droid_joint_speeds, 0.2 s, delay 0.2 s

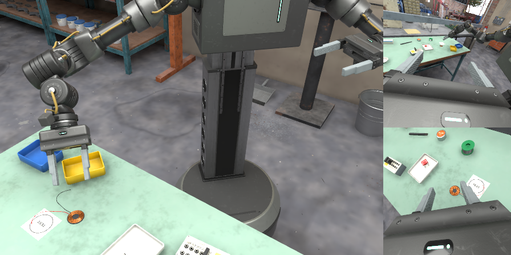R joints 6 63 14 99 -64 -21 -100, 543 -578 115, 73 6 -69, 4 -100 -4, 62. L joints 43 42 -19 130 -58 13 -100, 442 100 313, 12 -98 -16, -99 -12 -2, 110. Torso joints 763. Camera 1167 -399 715, -78 14 -61, 18 98 0

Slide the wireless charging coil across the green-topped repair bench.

[0.22, -0.14, -0.31, -0.29, 0.13, -0.17, -0.17, 0.46, 0.00, 0.00, 0.00, 0.00, 0.00, 0.00, 0.00, 0.00, 0.000]
